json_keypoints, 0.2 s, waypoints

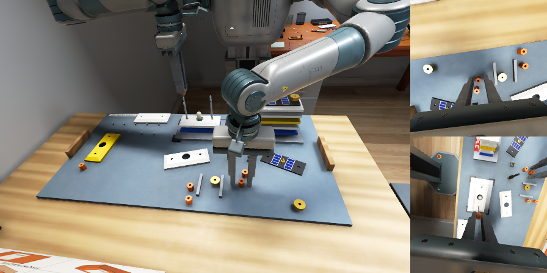R 471 -206 1046, 0 0 -100, 100 0 0, 15. L 696 -14 891, 0 -1 -100, 1 -100 1, 31. Base. Camera 1049 -15 1344, -75 -17 -64, -15 98 -9
{"right": {"points": [470.8, -206.0, 1165.9, 453.8, -205.6, 1045.9, 488.8, -205.6, 1046.0]}, "left": {"points": [695.9, -13.8, 1011.3, 696.4, -40.0, 891.5, 695.9, 11.1, 891.2]}, "base": [0.0, 0.0, 0.000]}

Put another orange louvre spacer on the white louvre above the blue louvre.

{"right": {"points": [471.4, -205.8, 1158.7, 457.1, -206.0, 1038.7, 486.2, -205.8, 1038.7]}, "left": {"points": [695.9, -13.8, 1011.3, 696.4, -39.9, 891.4, 695.9, 11.1, 891.1]}}
